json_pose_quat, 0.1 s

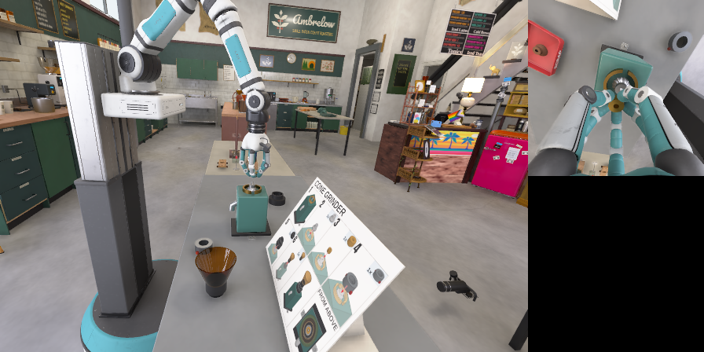R 505 -156 228, 0 0 -100, -84 55 0, 19, tips 0 -17 147, 16 -5 146, 10 14 147, -9 14 146, -16 -5 147. Base. Camera 497 -1013 521, 5 94 -33, 100 -3 6
{"arm": {"position": [0.505, -0.156, 0.228], "rotation": [0.002, -0.477, 0.879, 0.000], "gripper": 0.019, "thumb": [0.000, -0.017, 0.147], "index": [0.016, -0.005, 0.146], "middle": [0.010, 0.014, 0.147], "ring": [-0.009, 0.014, 0.146], "little": [-0.016, -0.005, 0.147]}, "base": [0.000, 0.000, 0.000]}

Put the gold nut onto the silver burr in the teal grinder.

{"arm": {"position": [0.498, -0.164, 0.220], "rotation": [0.002, -0.467, 0.884, 0.000], "gripper": 0.004, "thumb": [0.000, -0.004, 0.139], "index": [0.001, 0.000, 0.137], "middle": [-0.002, -0.004, 0.134], "ring": [0.000, -0.002, 0.136], "little": [0.002, 0.002, 0.136]}}
